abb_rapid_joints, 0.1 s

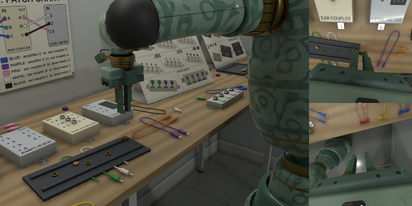R joints 128 100 -107 134 138 -125 64, 308 -414 193, 1 1 -100, 26 -97 -1, 25. L joints 106 97 -109 128 111 -98 65, 326 432 94, -1 1 -100, 5 -100 -1, 13. Torso joints 286. Base. Camera -367 832 405, 76 -55 -35, -59 -81 0
T_ROB_R: MoveAbsJ [127.6,100.5,-106.8,134.0,138.3,-125.1,63.7], vmax, fine, tool0;
T_ROB_R: g_MoveTo 24.6;
T_ROB_L: MoveAbsJ [105.8,96.5,-108.9,127.7,111.2,-97.7,64.9], vmax, fine, tool0;
T_ROB_L: g_MoveTo 13.3;
Set_torso [285.9];
Set_base [0.0,0.0,0.0];

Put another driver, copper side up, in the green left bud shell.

T_ROB_R: MoveAbsJ [127.5,100.5,-106.8,134.0,138.2,-125.0,63.6], vmax, fine, tool0;
T_ROB_L: MoveAbsJ [103.7,88.1,-107.9,131.5,110.3,-96.0,75.9], vmax, fine, tool0;
T_ROB_L: g_MoveTo 12.1;
Set_base [0.0,0.1,0.0];
